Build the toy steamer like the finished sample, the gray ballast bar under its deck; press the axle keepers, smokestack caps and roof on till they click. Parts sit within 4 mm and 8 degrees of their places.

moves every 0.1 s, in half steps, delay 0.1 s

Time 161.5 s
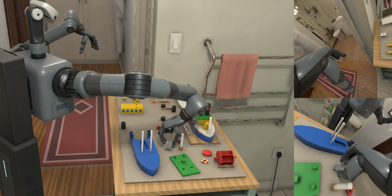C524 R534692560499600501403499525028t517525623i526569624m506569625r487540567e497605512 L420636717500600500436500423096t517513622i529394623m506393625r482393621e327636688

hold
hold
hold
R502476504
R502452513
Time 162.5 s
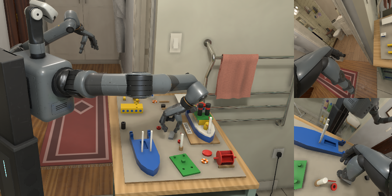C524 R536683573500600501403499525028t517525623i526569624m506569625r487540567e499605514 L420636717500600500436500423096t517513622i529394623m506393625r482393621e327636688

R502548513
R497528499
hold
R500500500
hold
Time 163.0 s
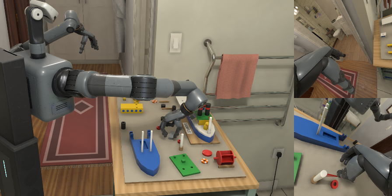C524 R536692576499600502403499526028t517525623i526569624m506569625r487540567e502609519 L420635717500600500436500423096t517513622i529394623m506393625r482393621e327636688

R502500504t500497501i500503501m500503500
R503496519500498500500
R507494537500496500500i500502500m500502500
R510498542t500499500
R509502536500498500500
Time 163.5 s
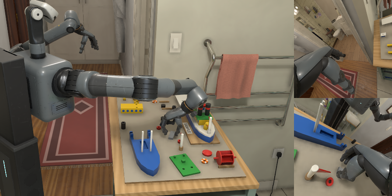C524 R538691581499600502403499524034t517522624i526572625m506572625r487540567e504611522 L420635717500600500436500423096t517513622i529394623m506393625r482393621e328636688

R503504519
R500502504
hold
hold
hold
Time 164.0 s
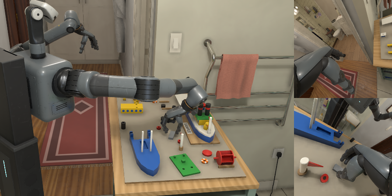C524 R539692585499600502403499524034t517521624i526572624m506572625r487540567e505613525 L420636717500600500436500423096t517513622i529394623m506393625r482393621e327636688

hold
R500512500499502498500
R499526498
R497530499500502500500
R500524500
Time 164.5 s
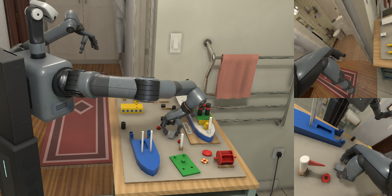C524 R538695585500600501403500525034t517521624i526572624m506572625r487540567e506614525 L420636717500600500436500423096t517513622i529394623m506393625r482393621e327636688

R500514500
hold
hold
Rt500504500i500498500m500497500
Rt500506500i500496500m500495500
Rt500506500i500496500m500495500
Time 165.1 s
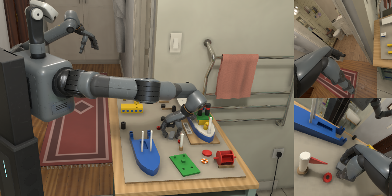C524 R538698585500600501403499525033t517522624i526572624m506571625r487540567e506615526 L420636717500600500436500423096t517513622i529394623m506393625r482393621e327636688

Rt500505500i500496500m500495500
Rt500505500i500496500m500495500
Rt500500499i500496500m500497500
Rt500502499i500499500m500499499
Rt500508498i500499499m500497498r500500499
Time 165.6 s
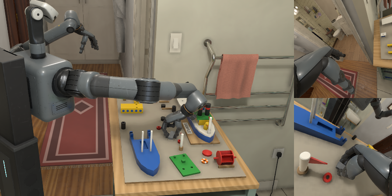C524 R538698585500600501403499525022t517527624i525566625m506565625r487540567e506615526 L420636717500600500436500423096t517513622i529394623m506393625r482393621e327636688

Rt501513497i500497499m500495498r500500497
Rt501515497i500495499m500494498
Ri500494499m500493498r500500497
Rr500500497
Rt501512496r500500497
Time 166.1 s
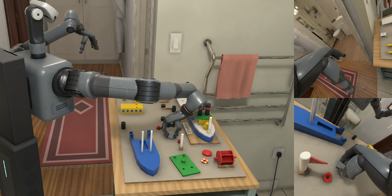C524 R538698585500600501403499525020t517530624i525566625m506565625r487540564e506615526 L420636717500600500436500423096t517513622i529394623m506393625r482393621e327636688

Rr500500497
hold
R500498500r500501497
R500486500
R496472496500498500500
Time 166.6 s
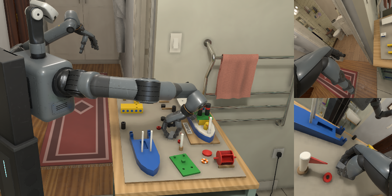C524 R538698585500600501403499525019t517530623i525566625m506565625r487540559e506615526 L420636717500600500436500423096t517513622i529394623m506393625r482393621e327636688

R472464471500486500500r500501499
R446462444500474500500
R432458431500468500500
R429458428500466500500
R429458428501464502500
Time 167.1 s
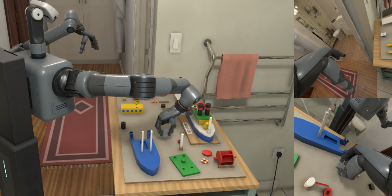C524 R529689575500600501400500509019t517530623i525566625m506565625r487542557e500607516 L420636717500600500436500423096t517513622i529394623m506393625r482393621e328636688

R429462428499464503500
R429478428499466503500
R431500434498470501500
R453526454498482501500
R478542478
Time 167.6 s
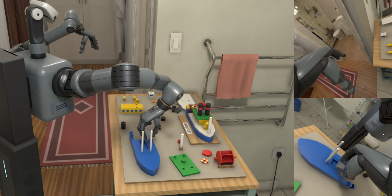C524 R509682556500600501403501477019t517530623i525566625m506565625r487542557e485593503 L420636717500600500436500423096t517513622i529394623m506393625r482393621e328636688

R494532492
hold
hold
hold
R500498500
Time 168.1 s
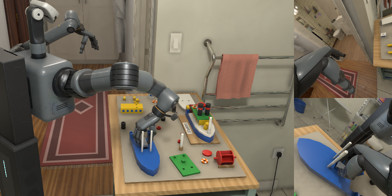C524 R506688553500600501403500474019t517530623i525566625m506565625r487542557e485593503 L420636717500600500436500423096t517513622i529394623m506393625r482393621e327636688

hold
R503502501
R502506499503498501500
R500508500
R500508500502498499500
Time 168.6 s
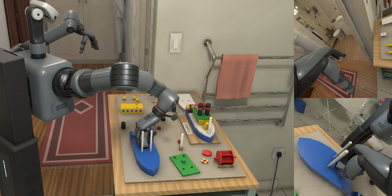C524 R506689553499600501404500474019t517530623i525566625m506565625r487542557e486594504 L420636717500600500436500423096t517513622i529394623m506393625r482393621e327636688

R500508500
R500508500
R499506498
R500500500
hold
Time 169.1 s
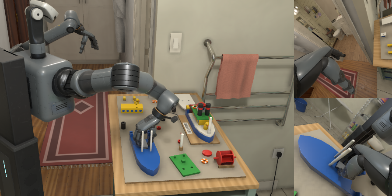C524 R506691553500600502404500473019t517530623i525566625m506565625r487542557e486594504 L420636717500600500436500423096t517513622i529394623m506393625r482393621e327636688

R500500500
hold
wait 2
Rt501511497r500501499
Rt500505499i500497499m500497499
Rt500499500i500501500m500501500r500499500
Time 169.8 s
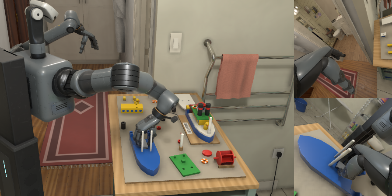C524 R506691553500600502404500473019t517530623i525566625m506565625r487542557e486594504 L420636717500600500436500423096t517513622i529394623m506393625r482393621e327636688

Rt500499500r500499501
Rt500499500i500502500m500502500
Rt500498500i500502500m500502500
Rt500497500i500504500m500504500
Rt500497500m500503500
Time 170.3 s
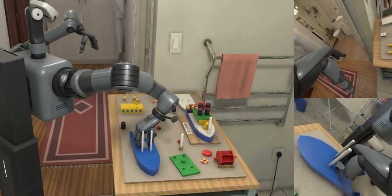C524 R506691553500600502404500473024t517527623i525568625m506567625r487542557e486594504 L420636717500600500436500423096t517513622i529394623m506393625r482393621e327636688

hold
hold
hold
hold
hold
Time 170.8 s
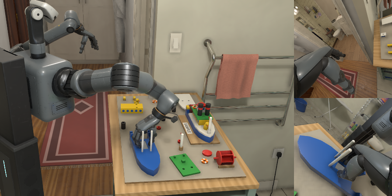C524 R506691553500600502404500473030t516525623i526571625m506570625r487542557e486594504 L420636717500600500436500423096t517513622i529394623m506393625r482393621e327636688

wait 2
R499488498
R500474500
R509456518500510500500i500499500r500499504
R520442544500526500500t500499500r500499505
R528436560500534500500t500493500i500505500m500506500r500499506
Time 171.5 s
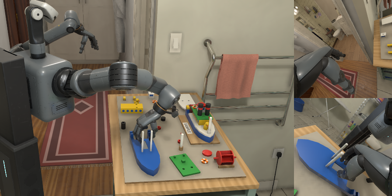C524 R508683555500600502402500479030t516525623i526571625m506570625r487541560e485593503 L420636717500600500436500423096t517513622i529394623m506393625r482393621e327636688

R530434565500536500500t500487500i501511500m500512499r500499505
R529432564500538500500t500484500i501516500m500516499r500500504
R527432563500536500500t500485500i501514500m500514500
R525440555500532500500r500500501
R520454544501526502500
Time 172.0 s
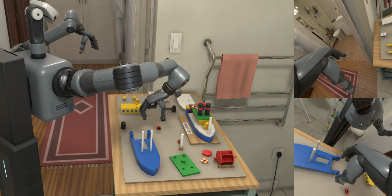C524 R516665573501600502401500513066t516506624i527588625m506588625r487541566e488595506 L420636717500600500436500423096t517513622i529394623m506393625r482393621e327636688

R512472528503516501500
R505490511502506499500
hold
hold
R499500498500500500500 B500500499
B500500492
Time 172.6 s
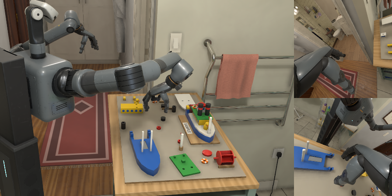C524 R518659578500600502403500523070t516503624i527590625m506590625r487540566e490596507 L420636717500600500436500423096t517513622i529394623m506393625r482393621e327636688

R500500500 B500500480
R501500497 L502500499 B500500466
B500500454
L504498496 B500500445
R501500497 B500500437
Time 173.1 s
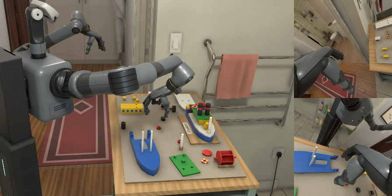C524 R518659565501600502405500532070t516503624i527590625m506590625r487540566e484596498 L433636713500600500429500429096t517513622i529394623m506393625r482393621e338636692

B500500431
R499500498 B500500427
B500500425
R499500498 B500500424
B500500425
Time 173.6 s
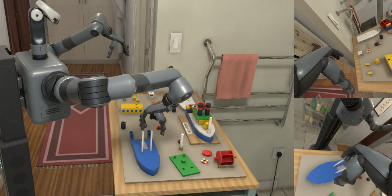C524 R512660529501600502417500555070t516503624i527590625m506590625r487540566e461596473 L469636694500600500413500450096t517513622i529394623m506393625r482393621e372636699

L500500500 B500500429
B500500436
B500500443
B500500453
B500500464
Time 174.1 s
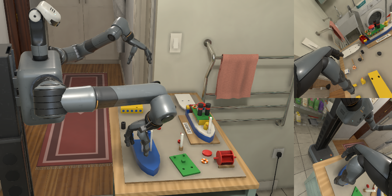C524 R497660497502600502434500575070t516503624i527590625m506590625r487540566e434596456 L498636667500600500403500475096t517513622i529394623m506393625r482393621e406636697

R502498504 L497500504 B500500476
B500500489
R500500504 L497500504
hold
hold
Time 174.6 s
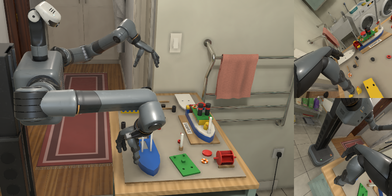C524 R491660488502600502440500580070t516503624i527590625m506590625r487540566e424596452 L506636658500600500402500483096t517513622i529394623m506393625r482393621e416636695

hold
hold
R523504511500514500500
R547508523500528500500
R559512529500534500500
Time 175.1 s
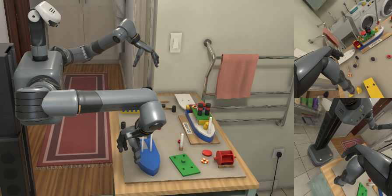C524 R493660489502600501444500583070t516503624i527590625m506590625r487540566e426596452 L505635658500600500402500482096t517513622i529394623m506393625r482393621e416636695

R562512530500536500500
R562512530500536500500
R561512532499538498500
R563512531499538498500
R563510531501536497500
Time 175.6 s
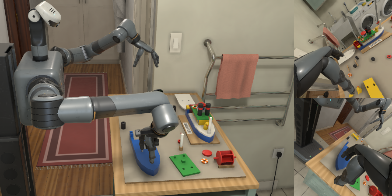C524 R510663497501600501475500597070t516503624i527590625m506590625r487540566e436602453 L505636658500600500402500482096t517513622i529394623m506393625r482393621e416636695

R563510531501536497500
R562512530499538498500
R562512530499538498500
R562512530499538498500
R562512530499538498500
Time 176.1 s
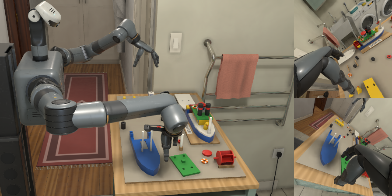C524 R527666505501600500510500600070t516503624i527590625m506590625r487540566e444608455 L505636658500600500402500482096t517513622i529394623m506393625r482393621e416636695

R563510531501538497500e530508516
R563510531501536497500
R562510530499536498500
R562512530499538498500
R562512530499538498500
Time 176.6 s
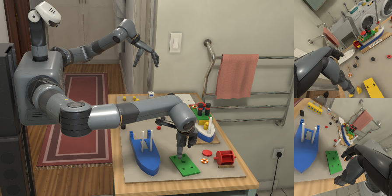C524 R545670514501600500544500590070t516503624i527590625m506590625r487540566e454612460 L505636658500600500402500482096t517513622i529394623m506393625r482393621e416636695

R562512530499538498500
R563510531501536497500
R563512531501536497500
R563512531499538498500e540506540
R562510530499538498500e543504546
